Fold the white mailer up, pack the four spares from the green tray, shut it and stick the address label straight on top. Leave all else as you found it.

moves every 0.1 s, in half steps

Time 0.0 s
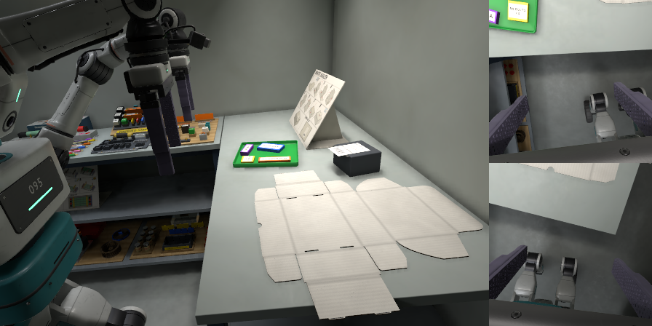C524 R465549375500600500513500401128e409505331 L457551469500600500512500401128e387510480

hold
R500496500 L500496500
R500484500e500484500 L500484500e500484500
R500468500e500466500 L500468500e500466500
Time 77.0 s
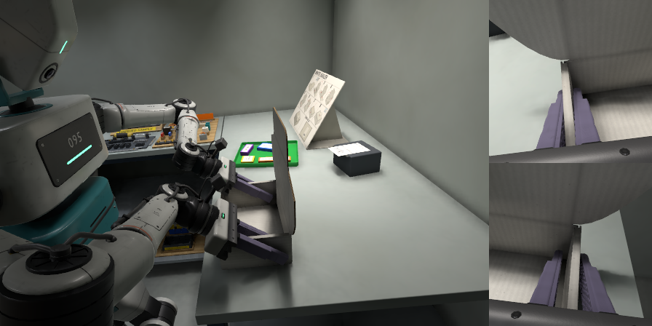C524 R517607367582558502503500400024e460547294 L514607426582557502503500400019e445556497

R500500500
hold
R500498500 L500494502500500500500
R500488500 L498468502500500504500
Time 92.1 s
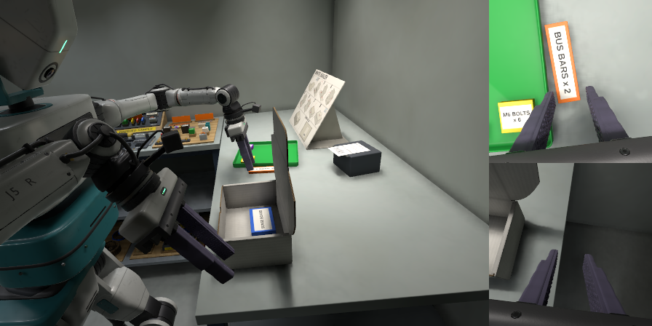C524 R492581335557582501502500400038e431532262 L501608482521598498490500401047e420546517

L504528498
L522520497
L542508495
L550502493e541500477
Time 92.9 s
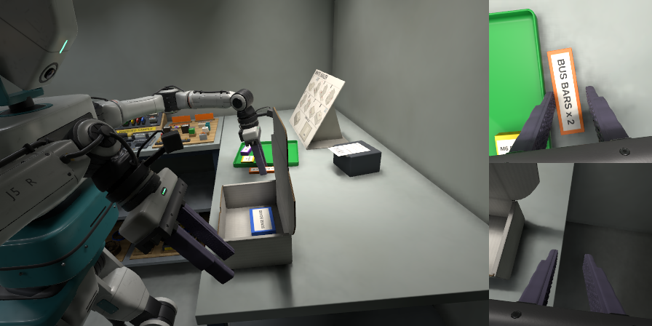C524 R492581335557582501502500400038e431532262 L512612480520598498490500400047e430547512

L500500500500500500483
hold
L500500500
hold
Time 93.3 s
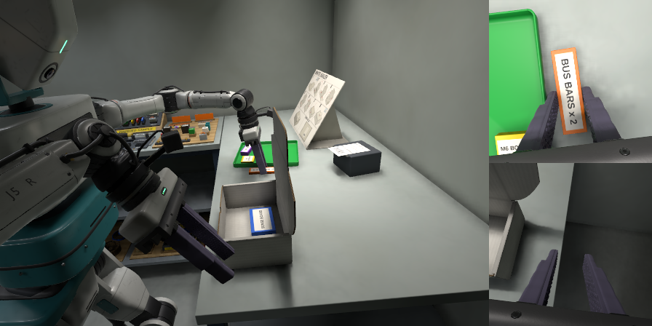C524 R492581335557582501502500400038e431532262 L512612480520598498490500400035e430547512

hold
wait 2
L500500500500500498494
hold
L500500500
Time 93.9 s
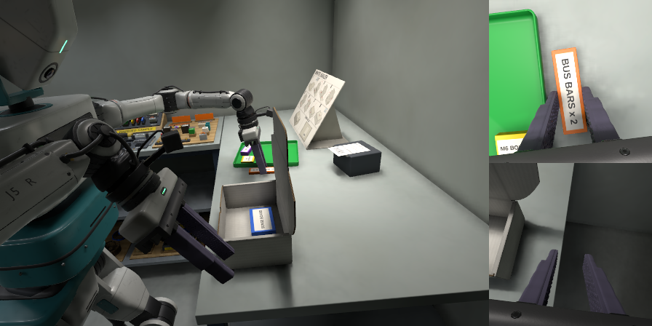C524 R492581335557582501502500400038e431532262 L512612480521598498490500401035e430547512

hold
L500496500
L500468500
L500438498
L490418484500498502500
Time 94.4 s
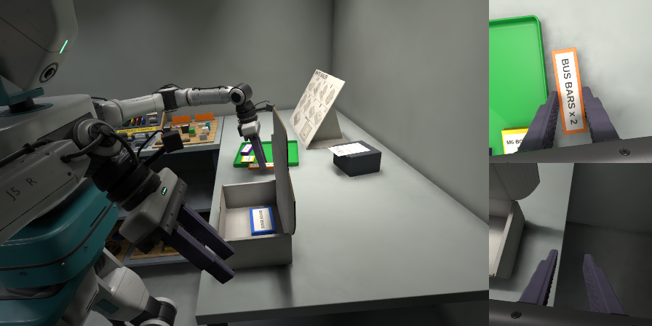C524 R492581335557582501502500400038e431532262 L512605480521598498490500400035e430545512

L479416464502498502500
L457434435504496502500
L440454411504494502500e510478492
L436466401504494502500e518480486
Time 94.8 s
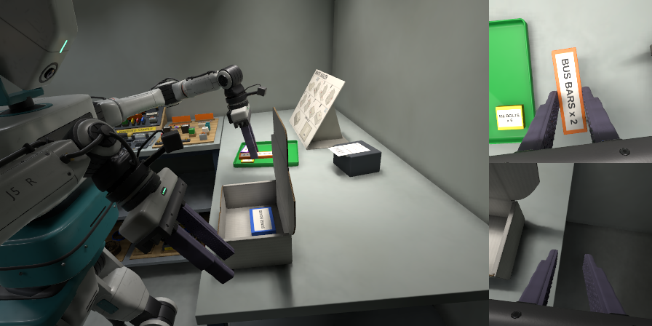C524 R492581335557582501502500400038e431532262 L504591467520598501493503400035e432540511

L438470397502494502500e529478477
L449476387500494504500
L461482381500496504500
L475486375
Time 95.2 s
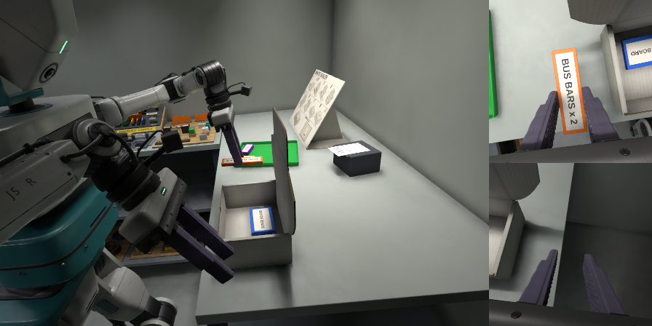C524 R492581335557582501502500400038e431532262 L493585443519598504497504400035e441536502

L485488376498498502500
L495490376e562484411
L503494374496500502500e556484403
L511496372496500500500e548482397
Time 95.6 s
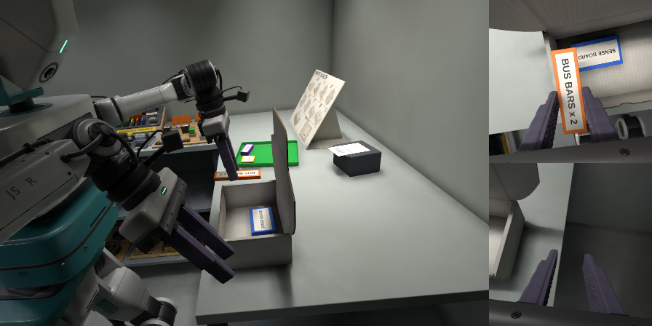C524 R492581335557582501502500400038e431532262 L491583415517598503498504400035e455532482

L517498374496498498500
L523500378496496496500
L527504387496494496500
L524506409496494494500
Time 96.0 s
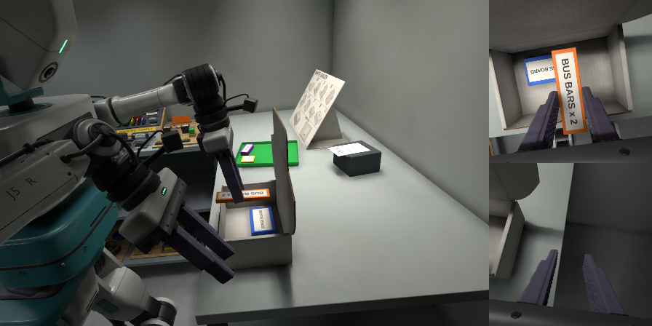C524 R492581335557582501502500400038e431532262 L495583388518598502502502400035e463530458

L522506434496496494500
L513502466496498496500
hold
hold
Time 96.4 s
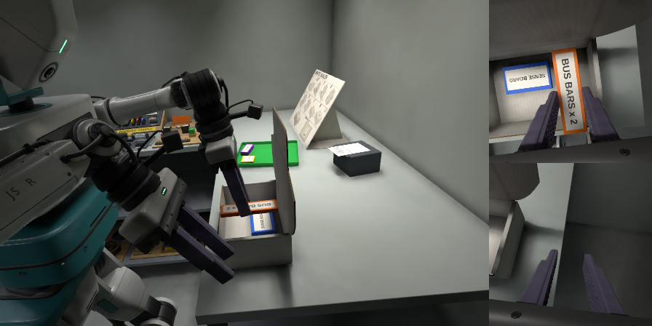C524 R492581335557582501502500400038e431532262 L498584379521598501504500400035e463531450

hold
L488526496500502500500
L478554491500504500500
L482572494e504530500
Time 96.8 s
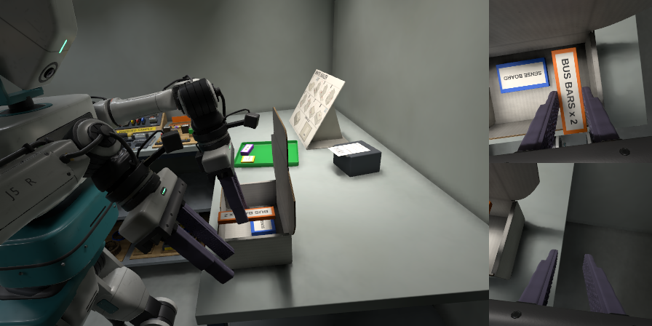C524 R492581335557582501502500400038e431532262 L496590378521598500502500400035e464534450

L492576496e502530504
L498576500
L500574502
L498558500
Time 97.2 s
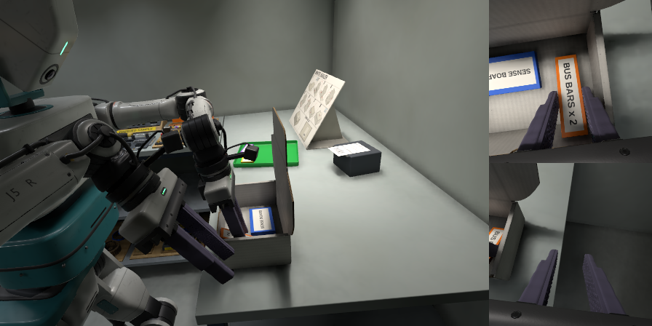C524 R492581335557582501502500400038e431532262 L495606378522598500502500400036e464541451

L496544500500500502510
L498524500
hold
hold
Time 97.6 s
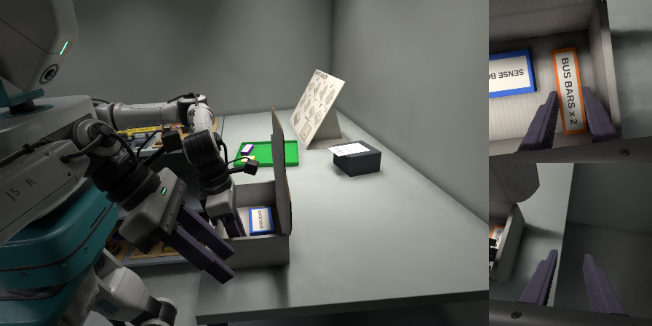C524 R492581335557582501502500400038e431532262 L495612378521598500502500400043e464544451

hold
L502498500
hold
hold
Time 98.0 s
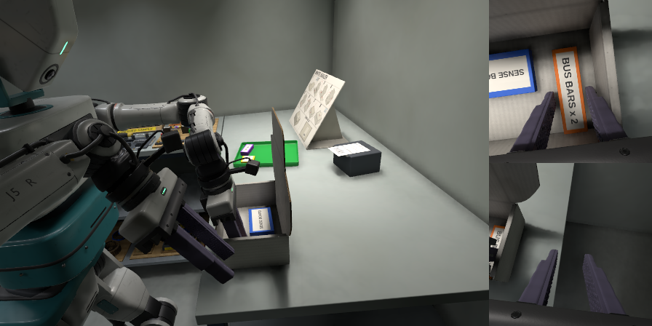C524 R492581335557582501502500400038e431532262 L495612378521598500502500400046e464544451

hold
L500500500500500500485
hold
hold
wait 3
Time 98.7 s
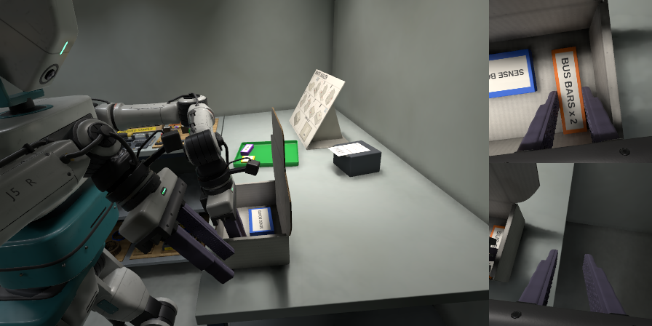C524 R492581335557582501502500400038e431532262 L495612378521598500502500400035e464544451

L504498500
L512496500
L518498500
L520500502
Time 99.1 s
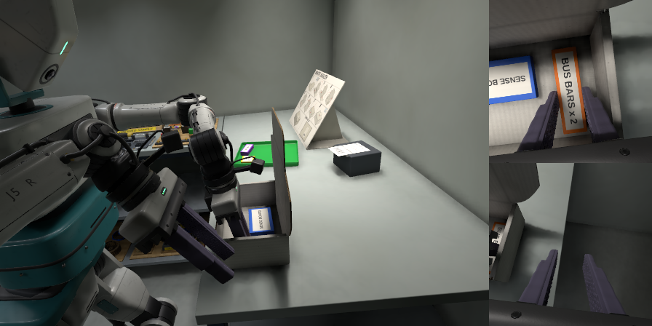C524 R492581335557582501502500400038e431532262 L498611378520598500502500400035e464544450

L516502502500500500510
hold
hold
hold
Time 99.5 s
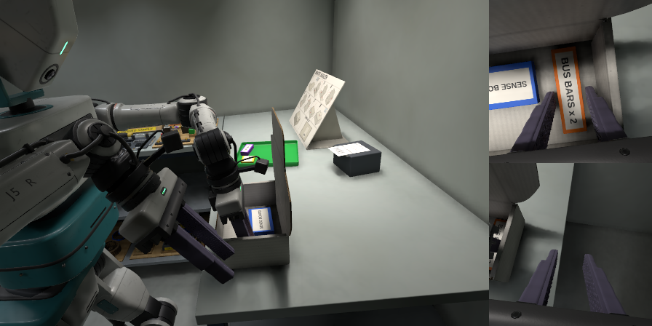C524 R492581335557582501502500400038e431532262 L499612378520598500502500400045e464545450

hold
hold
L500466500
L498428500
L494396502e498442500
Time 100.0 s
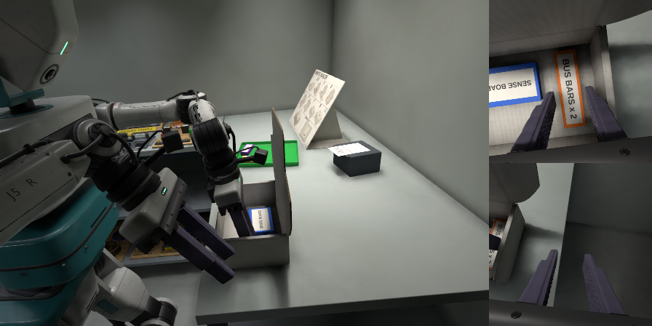C524 R492581335557582501502500400038e431532262 L499604378521598500502500400045e464541450

L494386512500502500506e496434506
L497412552500504500500
L498450596500506500513
L497480622500508502500
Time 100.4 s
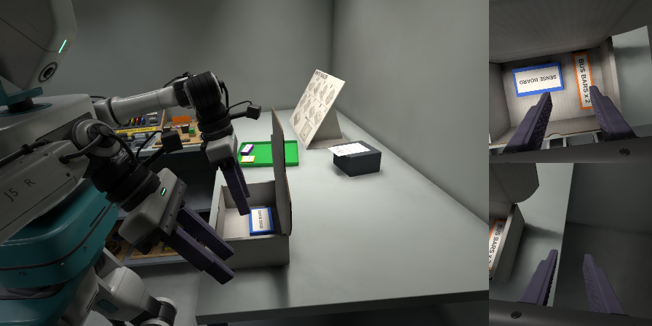C524 R492581335557582501502500400038e431532262 L498585389521598499499499400058e462531461

L497496630500510502508
L497502632500510502500e455512621
L495504632500510502509e445508613
L495504632502510502500
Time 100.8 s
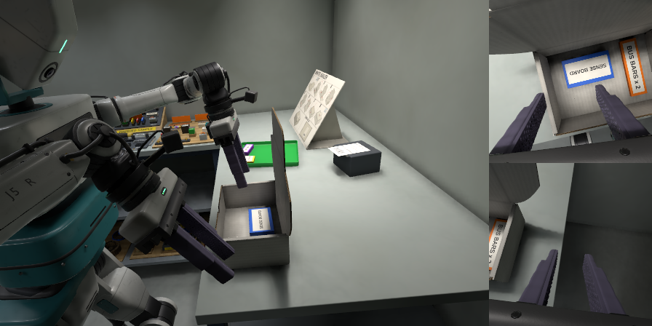C524 R492581335557582501503500400038e431532262 L497584418520598497492498400075e453534487

L497506632502508502508
L497506632502506502500
L497508632502506500508
L499510632502508500500
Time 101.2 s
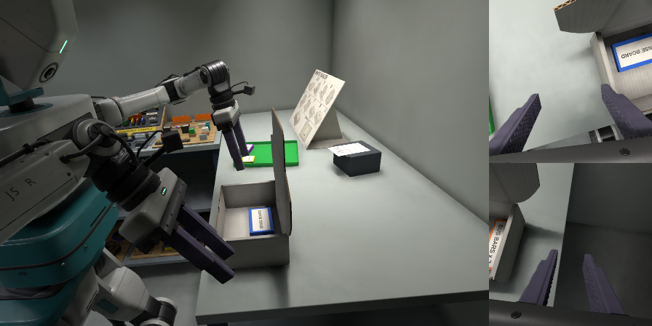C524 R492581335557582501503500400038e431532262 L496586447520598496486499401091e437538507

L499512632502508500507e423506556
L499512632504506500500
L499514632504506500507
L501516632502506500500
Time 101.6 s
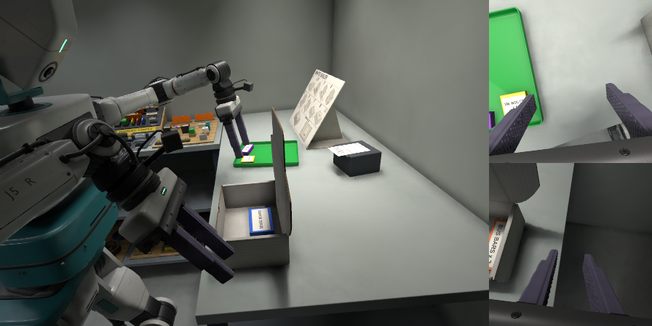C524 R492581335557582501502500400038e431532262 L496589477520598496480500402105e420540517

L501516632502506498506
L501514632502508498500
L501514630502508500505
L501514628500508500500
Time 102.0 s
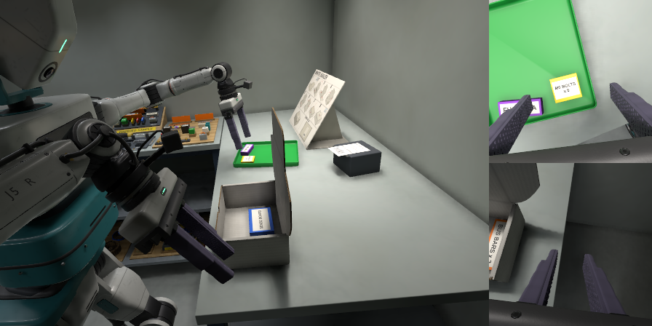C524 R492581335557582501502500400038e431532262 L496592506520598495475500403116e410542521

L501516622500508500503
L502514600502506498500
Re500500500 L500510572502506498500e502494500
L501504538
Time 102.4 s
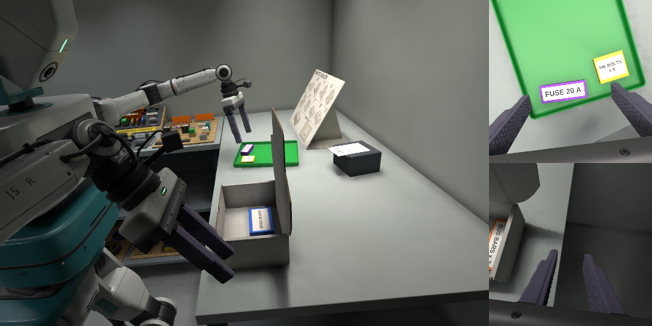C524 R492581335557582501502500400038e431532262 L496595528520598493469499405119e409542522

hold
hold
hold
L504528500500498500489
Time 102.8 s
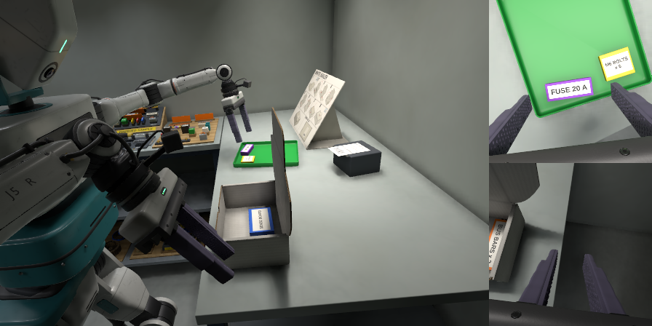C524 R492581335557582501502500400038e431532262 L496595529520598494469500405119e410541522

L506554500500498500485
L506560500
L504550500
L502540500
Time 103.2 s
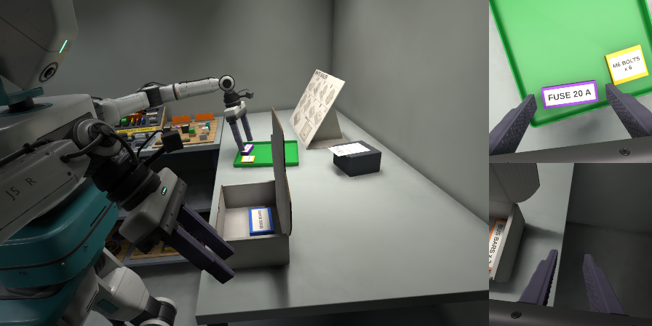C524 R492581335557582501502500400038e431532262 L497607530520598494470500405104e410544521

L500534500
L500520500
hold
hold
L500500500500500500478
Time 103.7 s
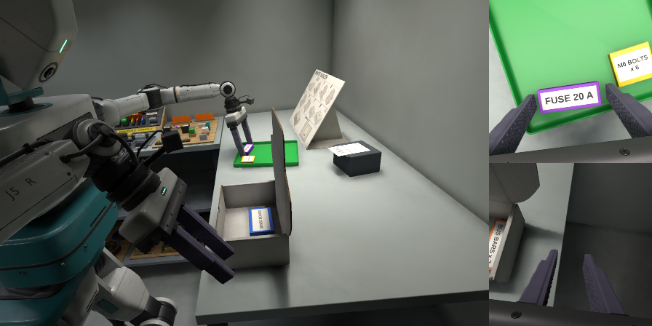C524 R492581335557582501502500400038e431532262 L497611530520598494470500405104e410545521

hold
hold
hold
hold
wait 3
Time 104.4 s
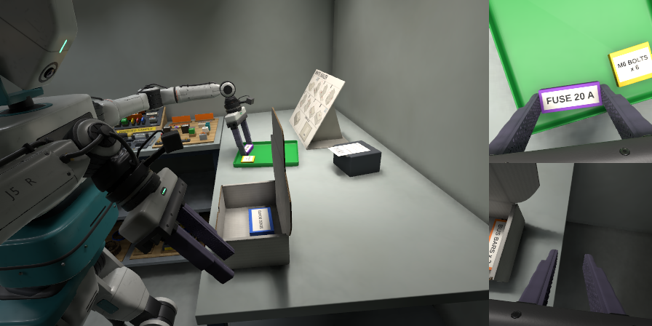C524 R492581335557582501502500400038e431532262 L497611530520598494470500405087e410545521

L500466500500500500495
L500432494
L497420470500498500500
L495426440500498502500
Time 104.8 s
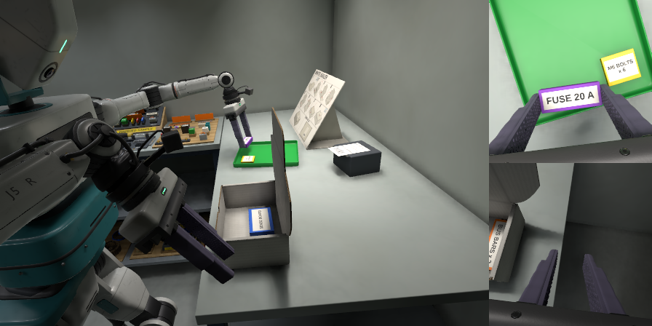C524 R492581335557582501502500400038e431532262 L497600527520598494470500404087e409543522

L496450408500498502500
L495474380500496502500
Re500502500 L493484368e512492496
L493486368498498500500e522490493
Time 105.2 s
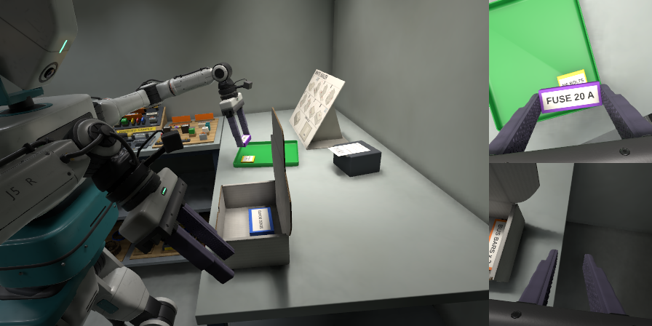C524 R492581335557582501502500400038e431532262 L496592503520598496473501404087e411541521

L493486366498496500500e530490489
L491488366498496502500e544494483
L491486368498496502500e553494477
L491486368498496500500
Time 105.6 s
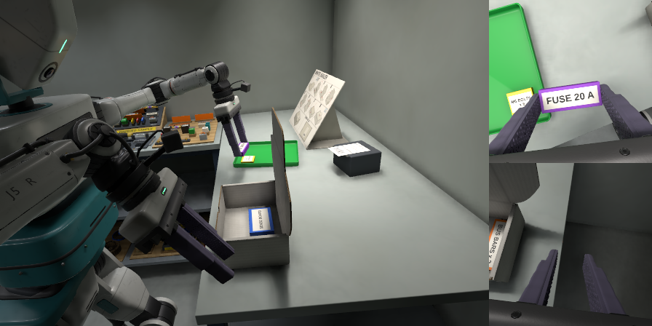C524 R492581335557582501502500400038e431532262 L494589474520598496476501403087e420540517

L491486368498494500500
L491488368498492500500
L493488368498492500500
L493488368498490500500e578480432
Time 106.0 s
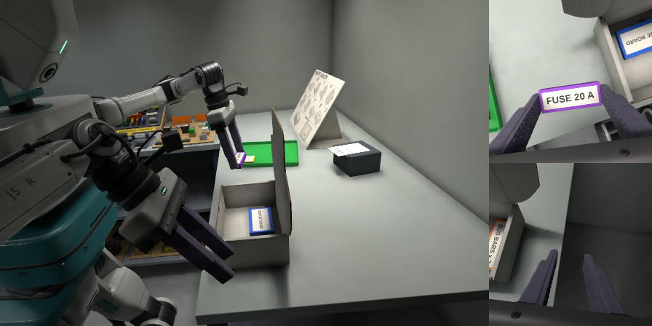C524 R492581335557582501502500400038e431532262 L492586444520598497481501402087e437538506

L493492368498486500500e576480422
L493494370498484500500e572482412
L491498372498484500500e566482400
L489498378498482500500
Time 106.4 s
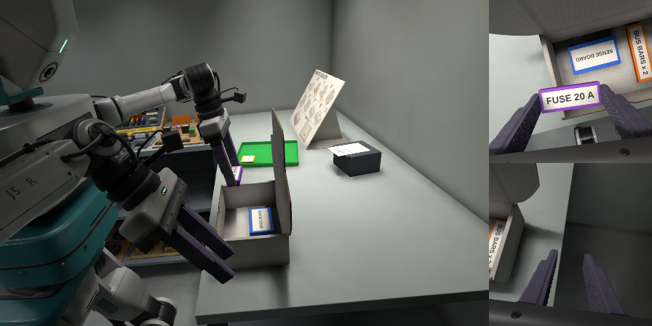C524 R492581335557582501502500400038e431532262 L491584415520598499493500400087e453533486

L488498400498484500500
L492498428500488500500
L495498462
hold
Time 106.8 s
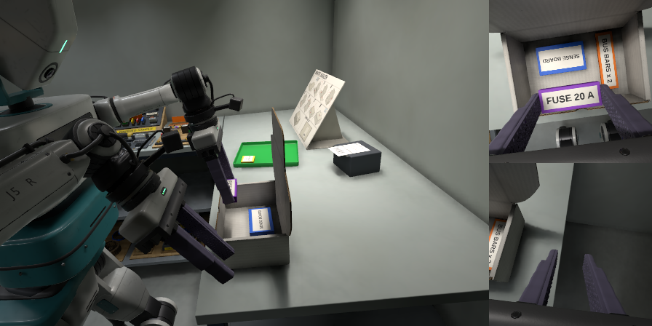C524 R492581335557582501502500400038e431532262 L489584399520598501502501400087e460531471

L500500500498500500500
hold
L502504500
L512526502
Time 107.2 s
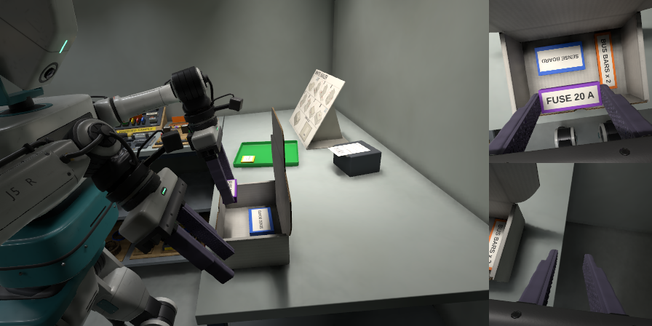C524 R492581335557582501502500400038e431532262 L489584399520598500502500400087e460531471

L522552503
L518570502
L508576500500500498500e502536504
L502574500e500534506
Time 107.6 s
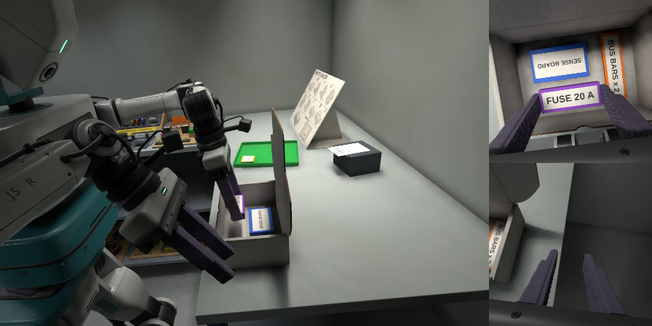C524 R492581335557582501502500400038e431531262 L492598399520598501502500400087e460539471

L500570500e500530504
L500556500
L500538500500500500511
L498518500
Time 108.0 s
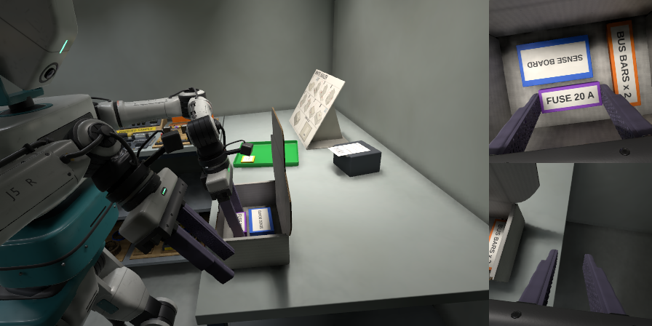C524 R492581335557582501502500400038e431532262 L492611399521598501502500400087e460544472

L500506500
hold
hold
hold
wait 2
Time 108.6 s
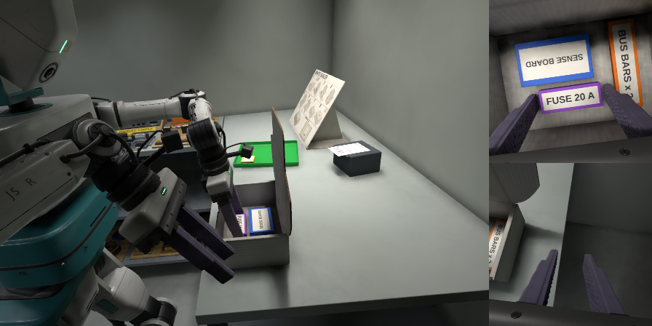C524 R492581335557582501502500400038e431532262 L492612399521598501502500400098e460545472

L498466500
L496430500
L496402500
L496390508500496500497
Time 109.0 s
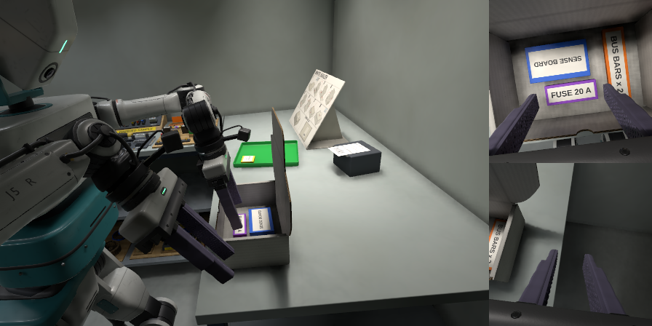C524 R492581335557582501502500400038e431532262 L491598399521598501502500400098e460539472

L499412546498484500500e483452534
L502448586496468500500
L505478614494456502500
L507496626496450502497
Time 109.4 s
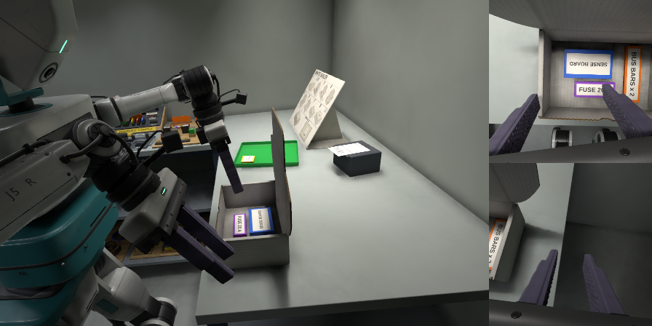C524 R492581335557582501502500400038e431532262 L492585416521598502524497403095e454533484

L507506630496448504500
L505510630498446506500
L507512630500446506500e447504563
L509512628502448504495
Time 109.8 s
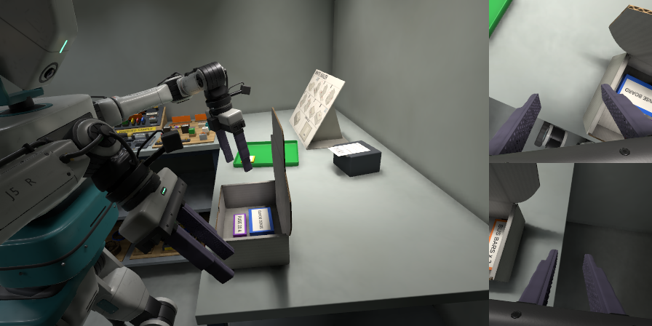C524 R492581335557582501502500400038e431532262 L493587444516599507561496421092e442535501

L509514628504450502500
L511520628504452502500
L513522628506452502500
L513522628506454500497
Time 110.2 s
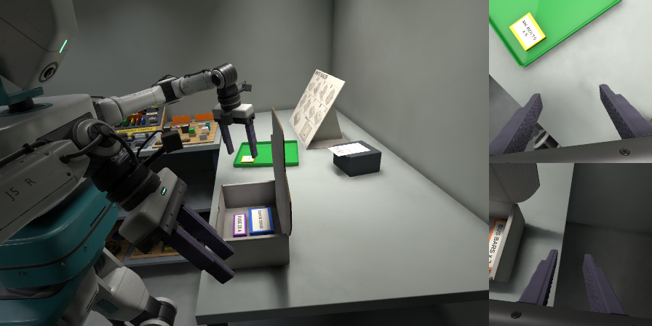C524 R492581335557582501502500400038e431532262 L496591473509599514586499449087e432538510

L511520624506456498500e465502523
L509518618506458498500
L506512596504466498500
L504508570502474500500
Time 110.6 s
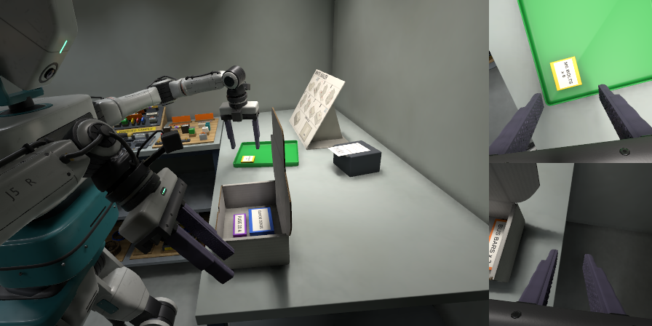C524 R492581335557582501502500400038e431532262 L497595498504598519597500477084e426539514

L503504538502486500500
hold
hold
hold
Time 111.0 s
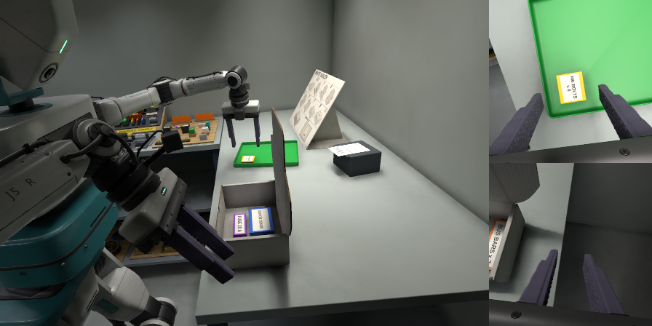C524 R492581335557582501502500400038e431532262 L498595503503598520599500484084e426539514

L502526502500498500489
L504552506500498500485
L502558506500498500500
L502550504
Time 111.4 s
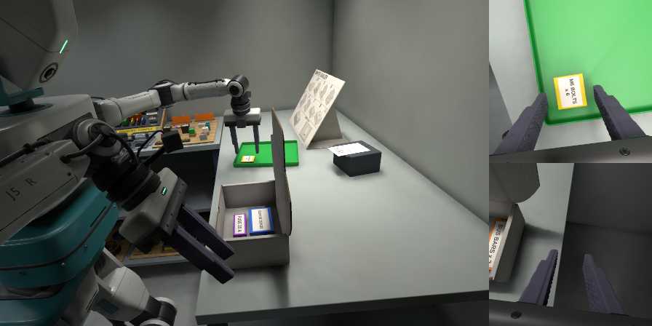C524 R492581335557582501502500400038e431532262 L498604504503598520599500485069e425542515

L500542502
L500534500
L500520500
hold
